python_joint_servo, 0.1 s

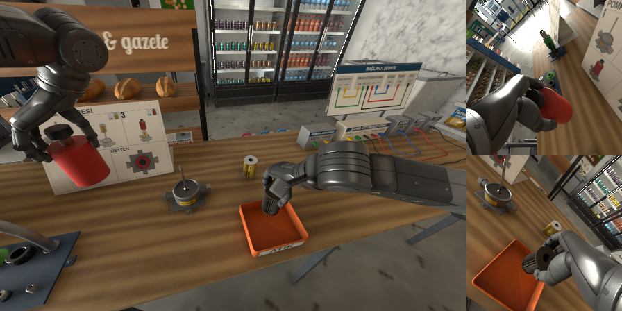R joints 100 59 -78 136 -114 80 -119, 431 -163 132, 0 0 -100, 96 28 0, 46, tips 15 17 124, 21 79 125, 4 78 125, -12 71 122, -27 72 109. L joints 152 29 -138 84 112 -111 139, 500 323 279, 0 1 -100, 34 -94 -1, 68, tips 15 -5 125, 21 -88 125, 4 -88 125, -12 -82 121, -27 -84 109. Torso joints 171. Base. Camera 177 -10 500, 76 -10 -64, -11 -99 2
right.servo_j([1.741, 1.027, -1.358, 2.365, -1.990, 1.397, -2.071])
right.gripper.move(0.046)
right.move_thumb(0.015, 0.017, 0.124)
right.move_index(0.021, 0.079, 0.125)
right.move_middle(0.004, 0.078, 0.125)
right.move_ring(-0.012, 0.071, 0.122)
right.move_little(-0.027, 0.072, 0.109)
left.servo_j([2.653, 0.497, -2.412, 1.458, 1.955, -1.946, 2.428])
left.gripper.move(0.068)
left.move_thumb(0.015, -0.005, 0.125)
left.move_index(0.021, -0.088, 0.125)
left.move_middle(0.004, -0.088, 0.125)
left.move_ring(-0.012, -0.082, 0.121)
left.move_little(-0.027, -0.084, 0.109)
torso.move(0.171)
base.move(0.000, 0.000, 0.000)

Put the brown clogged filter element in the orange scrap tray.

right.servo_j([1.738, 1.027, -1.360, 2.365, -1.994, 1.395, -2.071])
right.gripper.move(0.032)
right.move_thumb(0.017, 0.048, 0.115)
right.move_index(0.020, 0.058, 0.121)
right.move_middle(0.005, 0.066, 0.122)
left.servo_j([2.655, 0.497, -2.412, 1.457, 1.955, -1.947, 2.427])
left.gripper.move(0.053)
left.move_thumb(0.017, -0.040, 0.119)
left.move_index(0.020, -0.067, 0.124)
left.move_middle(0.004, -0.077, 0.124)
left.move_ring(-0.011, -0.079, 0.121)
